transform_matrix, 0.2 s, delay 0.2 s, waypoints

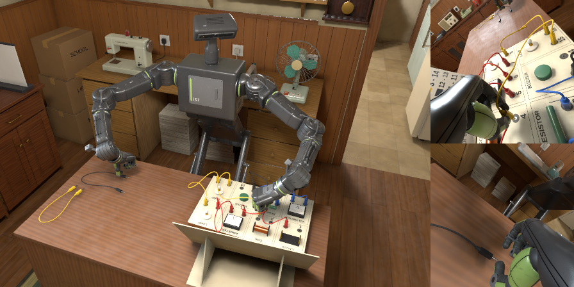R 431 -264 820, 0 0 -100, -100 2 0, 13, tips 18 27 106, 18 66 107, 6 44 74, -10 40 66, -22 39 60. L 496 362 865, -2 -4 -100, -24 97 -4, 0, tips 13 -37 123, 19 -57 125, 7 -44 63, -10 -42 57, -22 -41 51. Base. Camera 1437 487 1827, -78 -25 -58, -32 95 1
right matrix: -0.016 -1.000 -0.001 0.431 -1.000 0.016 -0.002 -0.264 0.002 0.001 -1.000 0.820; gripper: 0.013; thumb: 0.018 0.027 0.106; index: 0.018 0.066 0.107; middle: 0.006 0.044 0.074; ring: -0.010 0.040 0.066; little: -0.022 0.039 0.060
left matrix: -0.970 -0.240 -0.025 0.496 -0.239 0.970 -0.043 0.362 0.034 -0.035 -0.999 0.865; gripper: 0.000; thumb: 0.013 -0.037 0.123; index: 0.019 -0.057 0.125; middle: 0.007 -0.044 0.063; ring: -0.010 -0.042 0.057; little: -0.022 -0.041 0.051
base: 0.000 0.000 0.000

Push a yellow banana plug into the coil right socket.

right matrix: -0.024 -1.000 -0.001 0.431 -1.000 0.024 -0.004 -0.263 0.004 0.001 -1.000 0.820; index: 0.017 0.067 0.108; ring: -0.010 0.041 0.065; little: -0.021 0.039 0.059
left matrix: -0.971 -0.239 -0.017 0.497 -0.238 0.969 -0.069 0.361 0.033 -0.063 -0.997 0.863; gripper: 0.001; thumb: 0.017 -0.056 0.116; index: 0.020 -0.035 0.115; little: -0.021 -0.041 0.051
base: 0.000 0.000 -0.001
